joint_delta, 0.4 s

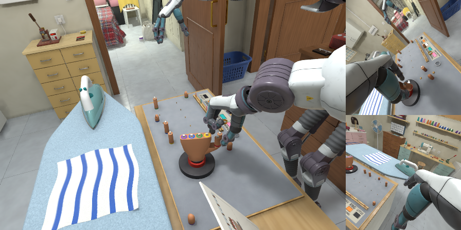R joints 76 76 -43 113 -94 63 -156, 662 -364 267, -6 25 -97, 97 24 0, 119, tips 21 -14 152, 30 130 154, 6 130 155. L joints 123 64 -113 112 103 -34 -39, 674 223 137, 22 0 -98, -28 96 -7, 19, tips 21 -31 153, 23 -86 154, 8 -54 93. Torso joints 478. Camera 872 661 573, -13 -79 -60, -97 22 -10

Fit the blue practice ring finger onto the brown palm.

R502499501498500502499500t500500500i500500500m500500500 L534429509463522474568499t500500500i499500500m500500499 T499
